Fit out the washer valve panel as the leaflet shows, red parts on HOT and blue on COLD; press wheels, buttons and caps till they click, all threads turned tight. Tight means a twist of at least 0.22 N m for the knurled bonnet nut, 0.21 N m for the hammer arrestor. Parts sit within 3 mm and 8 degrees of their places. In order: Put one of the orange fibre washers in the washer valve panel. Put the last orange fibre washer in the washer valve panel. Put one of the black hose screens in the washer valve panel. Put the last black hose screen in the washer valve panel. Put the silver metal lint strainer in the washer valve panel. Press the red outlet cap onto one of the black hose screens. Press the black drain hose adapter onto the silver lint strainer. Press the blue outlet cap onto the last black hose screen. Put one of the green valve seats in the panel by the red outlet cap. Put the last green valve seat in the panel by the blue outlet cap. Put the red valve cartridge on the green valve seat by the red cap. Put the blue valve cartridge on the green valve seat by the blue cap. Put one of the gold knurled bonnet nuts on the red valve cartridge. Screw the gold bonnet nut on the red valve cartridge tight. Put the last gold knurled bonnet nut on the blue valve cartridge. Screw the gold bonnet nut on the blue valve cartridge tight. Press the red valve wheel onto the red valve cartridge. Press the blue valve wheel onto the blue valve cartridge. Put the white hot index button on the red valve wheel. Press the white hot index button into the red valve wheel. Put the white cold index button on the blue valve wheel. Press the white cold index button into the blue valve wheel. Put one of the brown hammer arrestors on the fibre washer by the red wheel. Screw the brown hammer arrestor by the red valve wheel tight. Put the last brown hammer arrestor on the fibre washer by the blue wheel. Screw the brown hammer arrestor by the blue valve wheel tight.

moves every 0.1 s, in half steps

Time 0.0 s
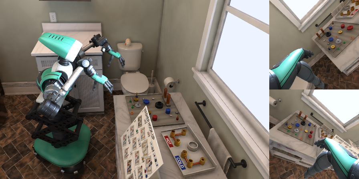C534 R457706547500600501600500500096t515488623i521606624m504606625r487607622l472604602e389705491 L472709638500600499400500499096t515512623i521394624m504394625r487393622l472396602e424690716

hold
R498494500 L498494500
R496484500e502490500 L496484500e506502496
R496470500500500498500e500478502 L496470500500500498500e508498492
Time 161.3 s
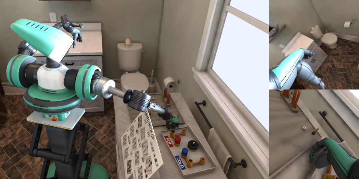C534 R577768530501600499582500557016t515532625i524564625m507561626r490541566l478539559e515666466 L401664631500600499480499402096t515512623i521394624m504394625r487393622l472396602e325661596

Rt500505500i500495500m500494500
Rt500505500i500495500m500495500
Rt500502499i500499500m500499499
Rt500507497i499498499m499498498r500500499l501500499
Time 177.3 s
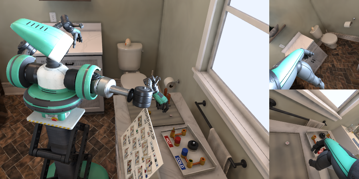C534 R556737544500600499586499449028t515526624i523569626m506569625r490541566l478540559e520666476 L401664631500600499480499402096t515512623i521394624m504394625r487393622l472396602e325661596

R443500603500464502500
R443502601502464502500
R443502603502464500500
R445504603500462500500
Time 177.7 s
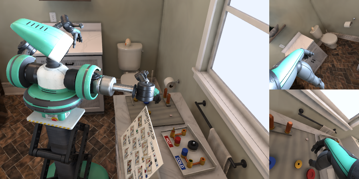C534 R544737567500600499597500474028t515526624i523569626m506569625r490541566l478540559e524667491 L401664631500600499480499402096t515512623i521394624m504394625r487393622l472396602e325661596

R445506601500464500500
R445508601502466500500
R443510603502466500500e496506584
R445512601502468500500e492502584
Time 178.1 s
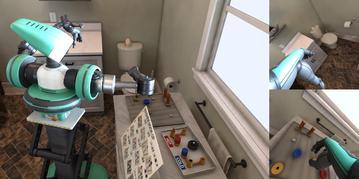C534 R533739587500600499600500497028t515526624i523569626m506569625r490541566l478540559e524669509 L401664631500600499480499402096t515512623i521394624m504394625r487393622l472396602e325661596

R445516599502470500500l501499501
R447522594500474500500
R456528582500482500500
R465532564502490500500
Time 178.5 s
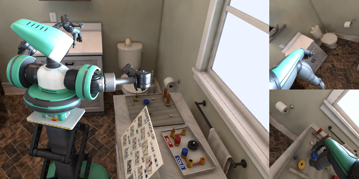C534 R520744610500600499598500520028t515526624i523569626m506569625r490541566l479539560e520671527 L401664631500600499480499402096t515512623i521394624m504394625r487393622l472396602e325661596

R476532541
R487528521
R496518508
hold
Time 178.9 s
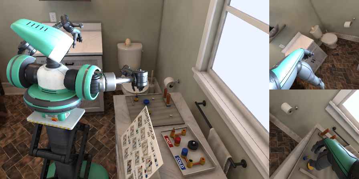C534 R517750617500600499598500521028t515526624i523569626m506569625r490541566l479539560e517674534 L401664631500600499480499402096t515512623i521394624m504394625r487393622l472396602e325661596

hold
hold
hold
R500518498
R500538498
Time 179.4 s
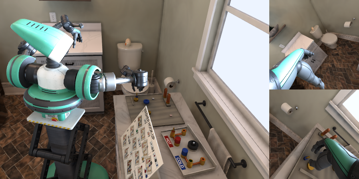C534 R517752616500600500598500521028t515526624i523569626m506569625r490541566l479539560e517674534 L401664631500600499480499402096t515512623i521394624m504394625r487393622l472396602e325661596

R500552498
R500554500t500503500i500497500m500498500e489514513
R498546500m500499500
R500532500t501507499i500495499m500497499r500500498l500501498
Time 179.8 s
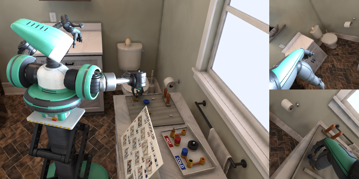C534 R517763616500600500598500521025t515527624i523567626m506567625r490541566l479539560e515678537 L401664631500600499480499402096t515512623i521394624m504394625r487393622l472396602e325661596

R500518498t500501500i500498500m501500500r500500501l500501500
Rt500504499i500497499m500498499r500499500l500500499
Rt500498500i500501500m500499500r500500501l500500501
Rt500503501i500495500m500496501
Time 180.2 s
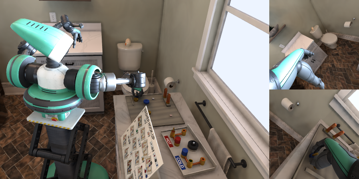C534 R517765616500600500598500521019t515530624i523564625m506566624r490540566l478539559e514679537 L401664631500600499480499402096t515512623i521394624m504394625r487393622l472396602e325661596

Rt500502501m500497501
Rt500503500m500496500
Rt500505500i500495500m500495500
Rt500501500i500499500m500495500
